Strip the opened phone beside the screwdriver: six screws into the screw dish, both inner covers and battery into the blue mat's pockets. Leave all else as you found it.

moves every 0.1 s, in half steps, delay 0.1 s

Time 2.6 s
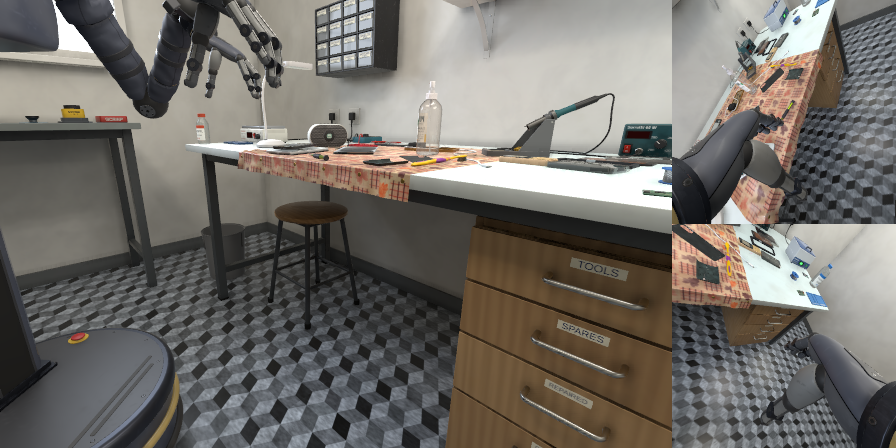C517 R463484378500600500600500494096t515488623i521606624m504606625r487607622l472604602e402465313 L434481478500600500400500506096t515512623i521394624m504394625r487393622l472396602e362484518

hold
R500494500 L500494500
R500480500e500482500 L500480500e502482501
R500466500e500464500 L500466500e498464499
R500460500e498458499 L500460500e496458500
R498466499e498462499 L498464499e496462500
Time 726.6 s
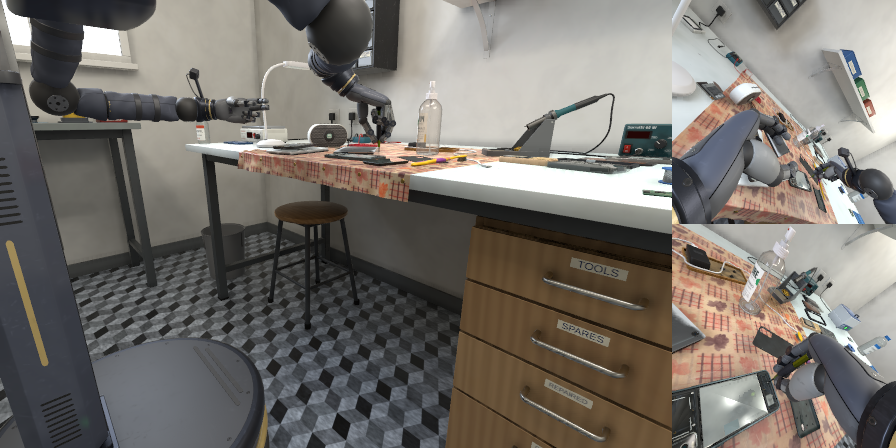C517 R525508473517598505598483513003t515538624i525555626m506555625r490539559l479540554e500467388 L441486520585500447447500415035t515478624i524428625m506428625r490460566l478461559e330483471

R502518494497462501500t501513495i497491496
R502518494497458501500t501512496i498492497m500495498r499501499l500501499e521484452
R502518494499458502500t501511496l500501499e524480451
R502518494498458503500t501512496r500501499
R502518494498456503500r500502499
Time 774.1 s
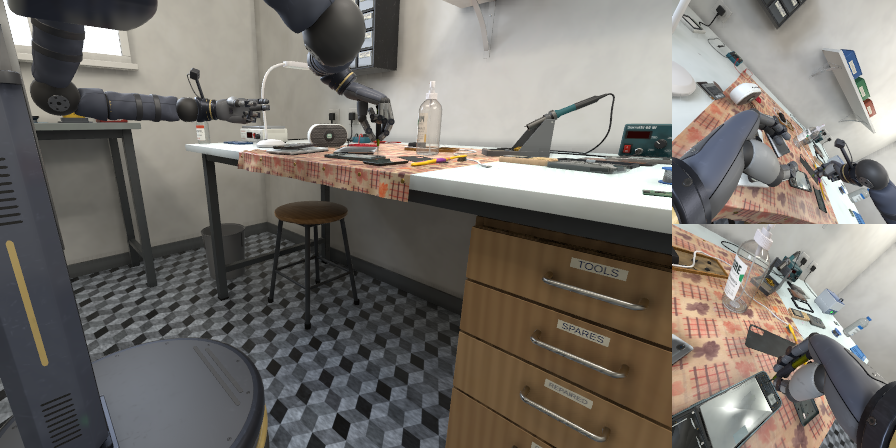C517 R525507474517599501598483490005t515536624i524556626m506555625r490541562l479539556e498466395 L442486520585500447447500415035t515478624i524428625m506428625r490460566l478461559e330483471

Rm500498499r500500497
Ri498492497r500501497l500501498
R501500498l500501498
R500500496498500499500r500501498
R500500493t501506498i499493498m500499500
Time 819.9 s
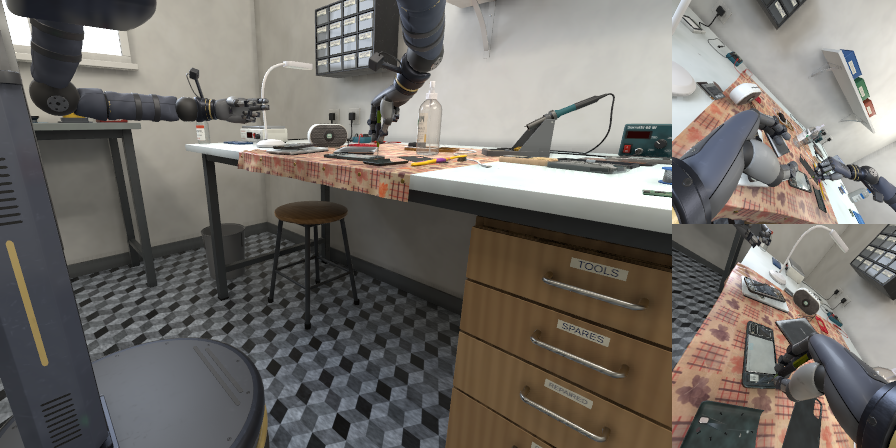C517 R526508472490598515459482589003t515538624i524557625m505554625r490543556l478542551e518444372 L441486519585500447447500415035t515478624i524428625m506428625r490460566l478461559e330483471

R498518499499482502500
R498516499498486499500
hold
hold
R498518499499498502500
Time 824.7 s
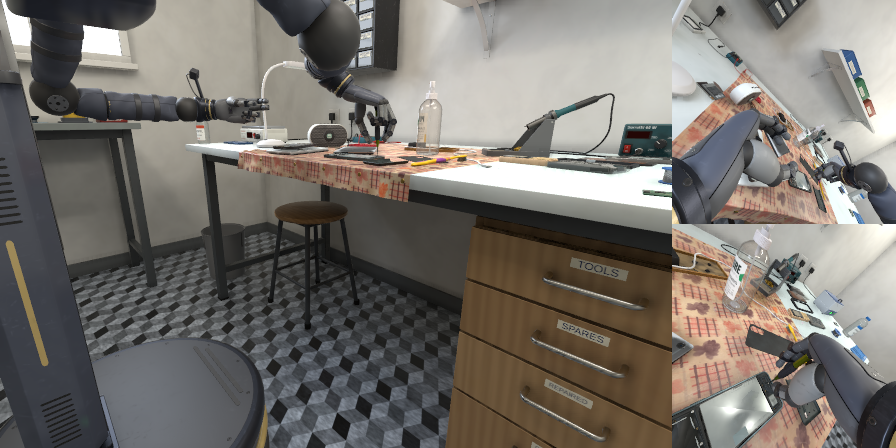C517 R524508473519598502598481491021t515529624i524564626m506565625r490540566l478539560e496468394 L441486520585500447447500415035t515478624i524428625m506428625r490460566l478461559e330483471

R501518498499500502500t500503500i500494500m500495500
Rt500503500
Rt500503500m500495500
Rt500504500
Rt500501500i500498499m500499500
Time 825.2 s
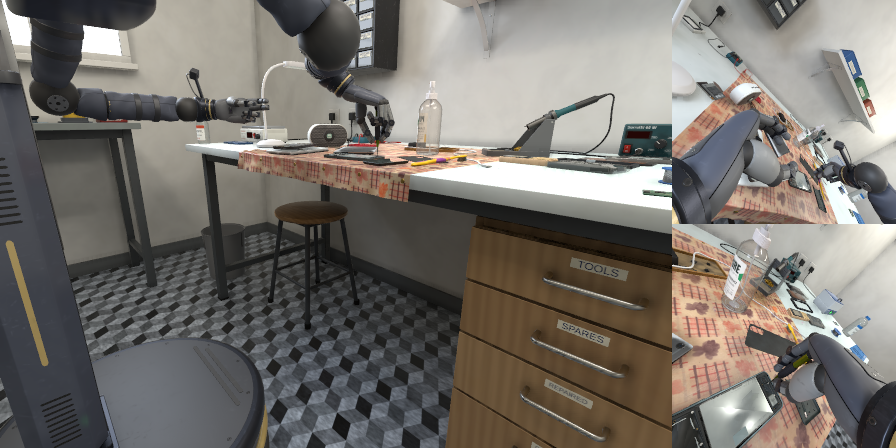C517 R524508473519598502598481490007t515535624i524557626m506558626r490540566l478539560e496468394 L441486520585500447447500415035t515478624i524428625m506428625r490460566l478461559e330483471

Rt501506498i499495498m500497498r500500499l501500499
Rt501514495i498491497m499494497r500500497l501500497
Rt502518493i498490497m499491496
Rm499492496r500500497l501500497
R500518496499498502500t502518493i498490496m500492496r500500497l501501497
R500518496499492502500m500492496
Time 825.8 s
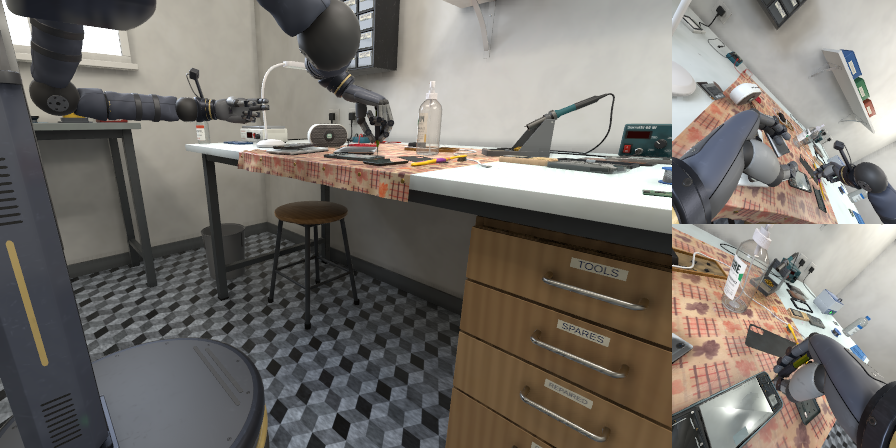C517 R524508473519598502598481490003t515537624i524554625m506556625r490540563l479539557e496468394 L441486520585500447447500415035t515478624i524428625m506428625r490460566l478461559e330483471

R503518495496486502500r500500497l500500498
R502518494496482502500i497492497r500501497l500500498
R500518496499478502500
R502518494499474502500
R502518494499470502500t501517494r500501498l500501498
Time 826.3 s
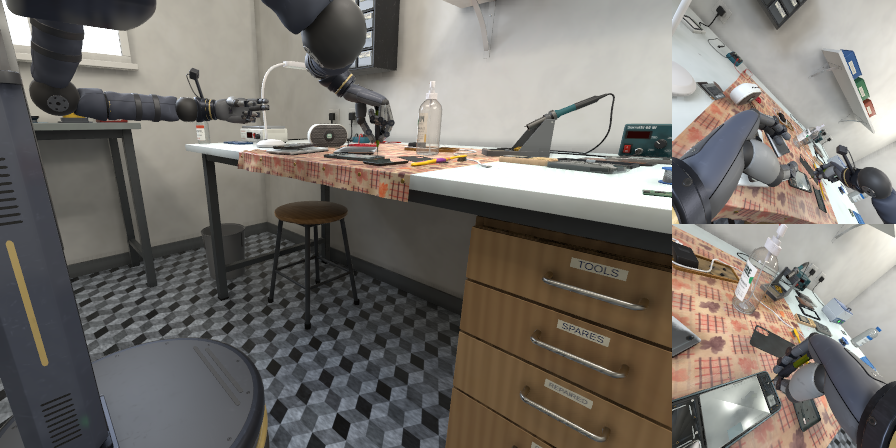C517 R524508473519598505598481504003t515537624i524553625m506556625r490540559l479540553e499468389 L441486520585500447447500415035t515478624i524428625m506428625r490460566l478461559e330483471

R502518494497466501500e523490457
R502518494497462501500t501516495i498492497m500493497
R503518492498458503500t501515495r500501499l500501499
R503518492498456503500i498493497
R502518494497458501500t501513495i498494497m499494497r499501499
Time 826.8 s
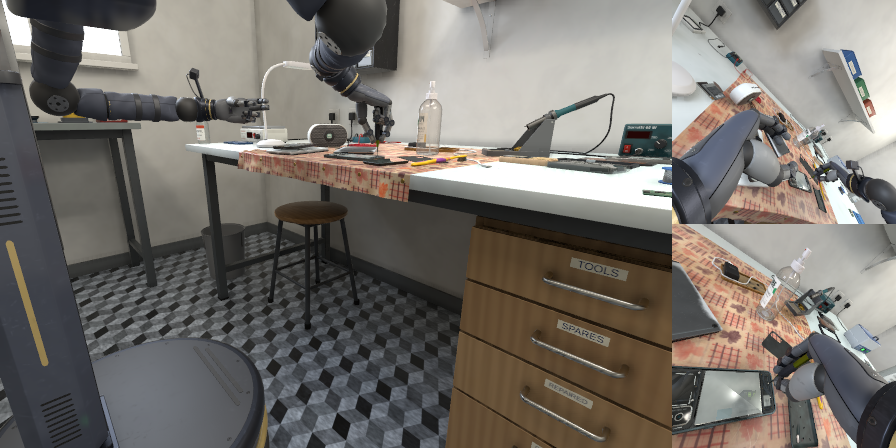C517 R524508473516598510591481536003t515537624i524553625m507556625r490541557l478541551e504465378 L441486520585500447447500415035t515478624i524428625m506428625r490460566l478461559e330483471

R502518494497458501500t501511496i498494498m499495498r499501499
R503518495499456502500t501510497i498494498
R504518493499458502500t501512496m500494498e519470463
R504518493497458501500i498493497m500494497
R504518493497458501500
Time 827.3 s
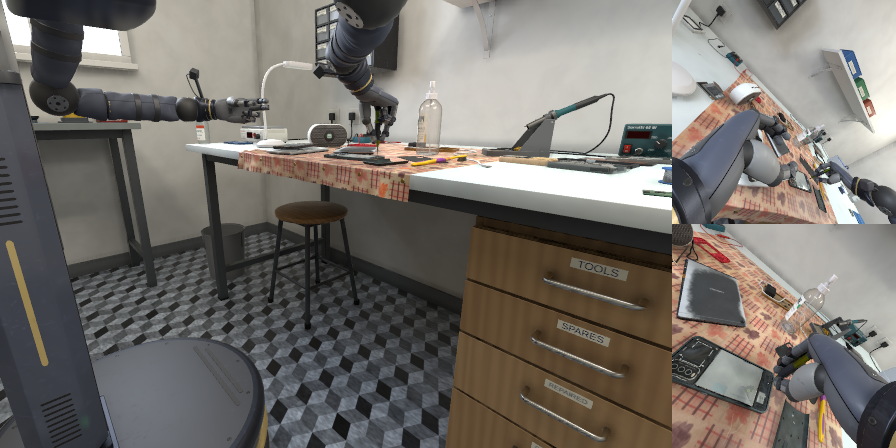C517 R524508472511598516570481569003t515537624i524554626m506556625r490543556l478542551e510458367 L441486519585500447447500415035t515478624i524428625m506428625r490460566l478461559e330483471

R504518493497458501500t501511496
R503518495496456502500
R503518495496456502500
R503518495499458502500t500513495
R503518495499458502500t500515495i498492497m500493497
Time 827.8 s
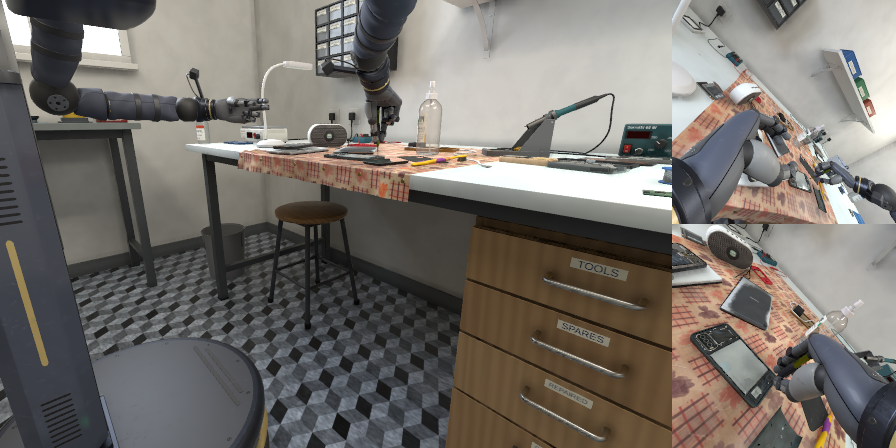C517 R524508472505598518536482591003t515537624i524554625m506556625r490543556l478542551e515448362 L442486519585500447447500415035t515478624i524428625m506428625r490460566l478461559e330483471

R503518495496458502500t500516494
R505518496496462502500i498491497
R505518496497462501500e505490515
R503518495497460501500t500515495i498492497
R503518495499460502500t500514495
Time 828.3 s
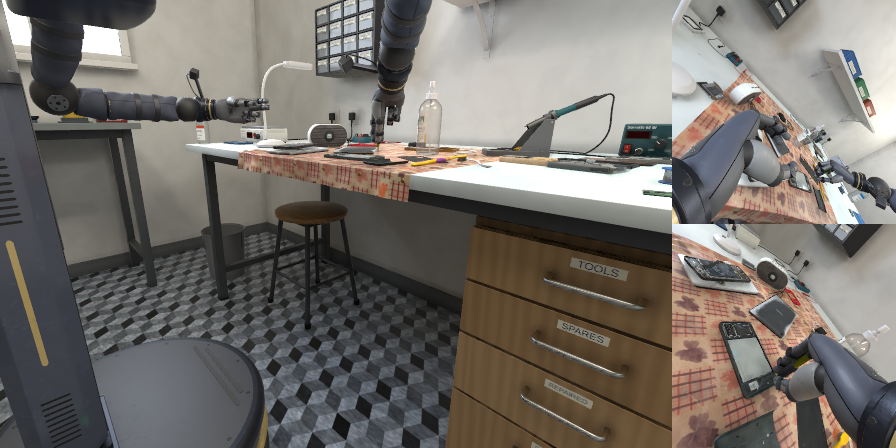C517 R525508472498598518500482598003t515537624i524554626m506556625r490543556l478542551e520438365 L441486520585500447447500415035t515478624i524428625m506428625r490460566l478461559e330483471

R502518497499460502500t500512496i498493497m500494497
R501518498497460501500t499511496m500495498
R501518498497464501500t498510496
R499518497497468501500
R499518497500472500500
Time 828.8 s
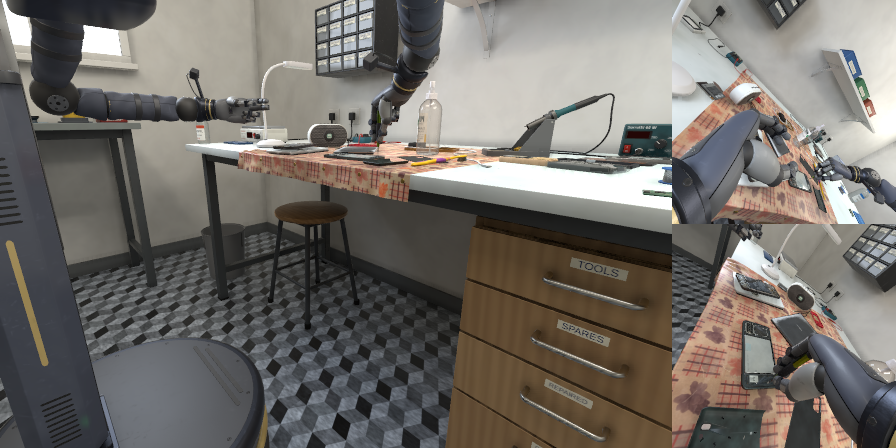C517 R526508472491598516466482592003t516537624i524554626m506555625r490543556l478542551e518444371 L442486520585500447447500415035t515478624i524428625m506428625r490460566l478461559e330483471

R499518497499478502500t498512496
R499518497497482501500t499514495m499494497
R498518499497486501500t500515495i498492497
R499518497497492501500
Rm500494497
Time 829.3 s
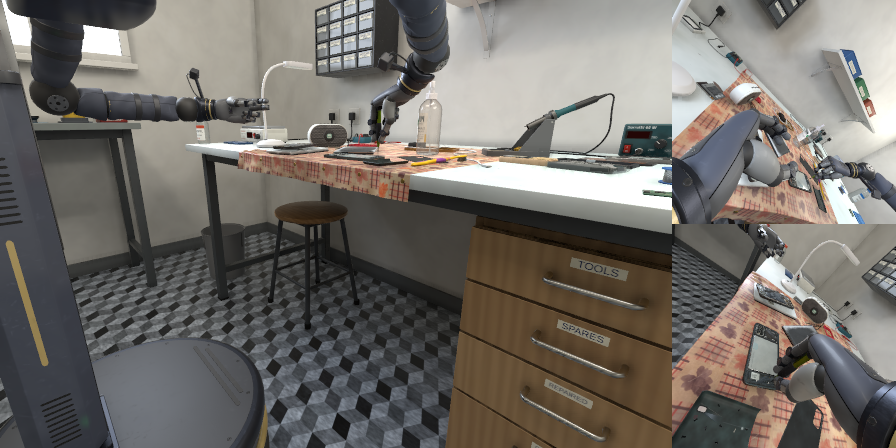C517 R526508472488598515449481584003t515537624i524554625m506555625r490543556l478542551e517445377 L442486520585500447447500415035t515478624i524428625m506428625r490460566l478461559e330483471

Ri497492497
hold
hold
Rt499513496i498493498m500495498
Rt499509497i499495498m500496498
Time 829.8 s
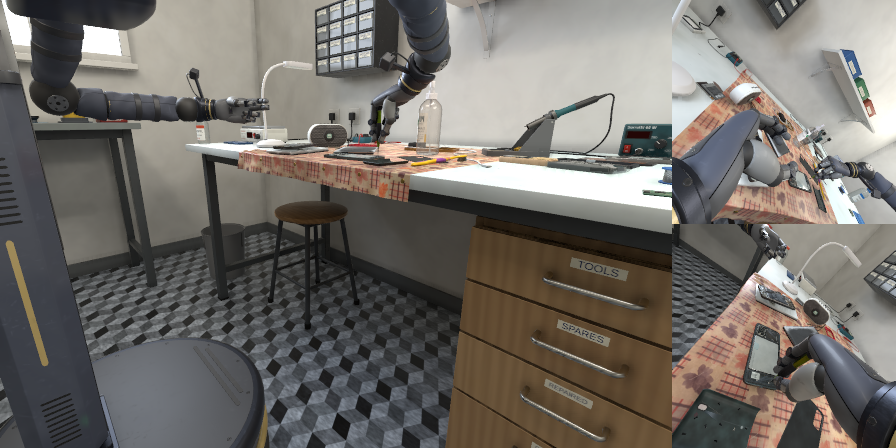C517 R526508471488598514448481583002t515537624i524554625m506555625r490543556l478542551e517445377 L441486519585500447447500415035t515478624i524428625m506428625r490460566l478461559e330483471

Rt500503499i500498499m500499499
R498518499t500499500i500501500m500501500
Rt500498500i500502500m500502500
Rt500497500i500504500m500504500
Rt500496500i500505500m500505500r500500501
Rt500492500i499511500m500508500r500499502l500499501
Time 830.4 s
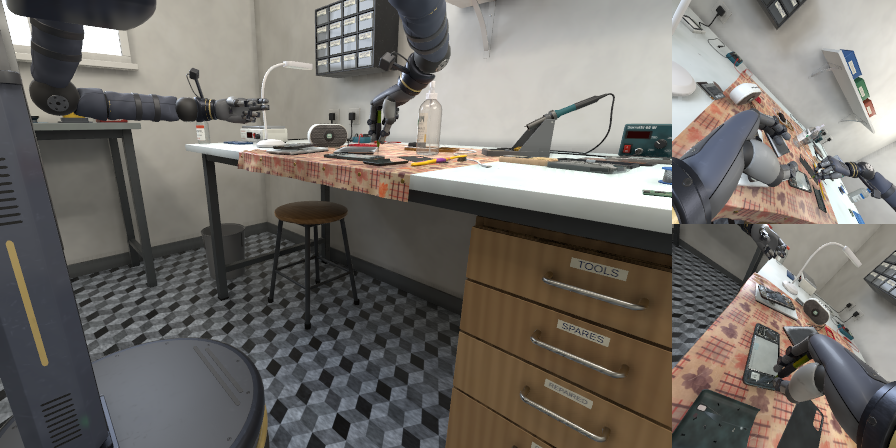C517 R526508472488598514448481583008t515534624i524556626m506558625r490543556l478542551e517445377 L441486520585500447447500415035t515478624i524428625m506428625r490460566l478461559e330483471

Rt500495500i499508499r500498506l501498505
Ri499505499r500499504l500499504
Ri500501500r500499506l501499506
R499518497498504499500m501500500r500499505
R499518497498520499500l501499504
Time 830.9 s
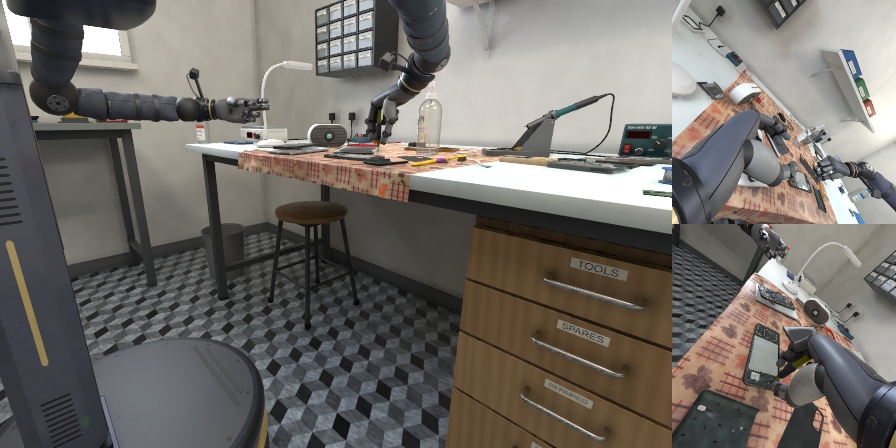C517 R525508472488598515448481583023t515528624i523566625m506566625r490541561l478540555e517445377 L441486520585500447447500415035t515478624i524428625m506428625r490460566l478461559e330483471

R499518494497538501500l500500502e507492459
R497518493497546501500r500500501l500500501
R498518496497550501500e511474464
R497520498497550501500e514462478
R495520497499544502500
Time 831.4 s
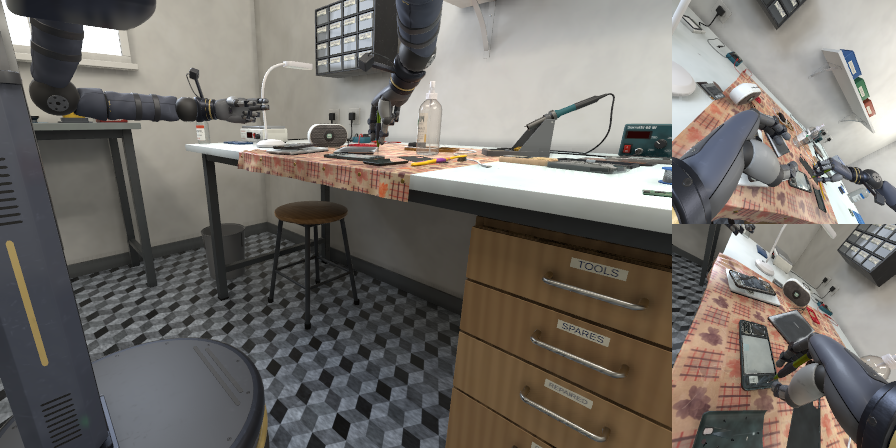C517 R526508472494598517479482596023t515528624i524566625m507566625r490540566l478539559e519441368 L441486519585500447447500415035t515478624i524428625m506428625r490460566l478461559e330483471

R496518495499536502500e507478493
R496520495497532501500
R495520497497532501500
R494520498499534502500e480558480
R495520497497546501500e464588479
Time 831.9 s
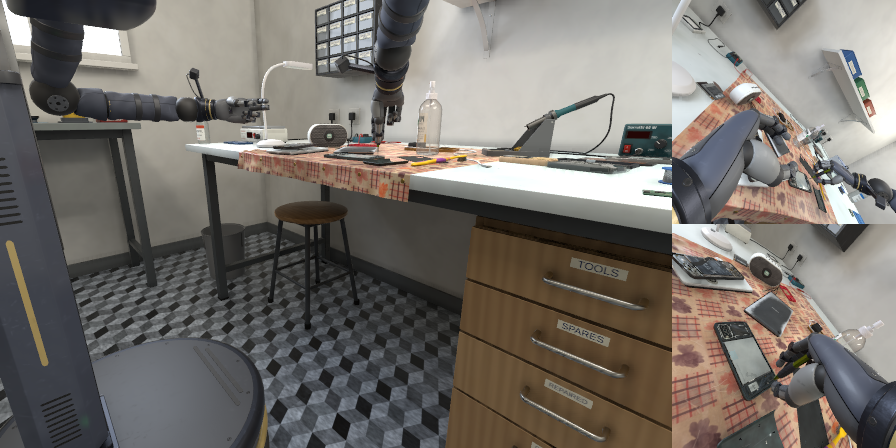C517 R525508472500598519513481597023t515528624i524566625m507566625r490540566l478539559e521436365 L442486520585500447447500415035t515478624i524428625m506428625r490460566l478461559e330483471

R498520496497560501500e454596490
R501520498497572501500
R500518500497580501500
R499518502499584502500
R499518502500584500500e457556567
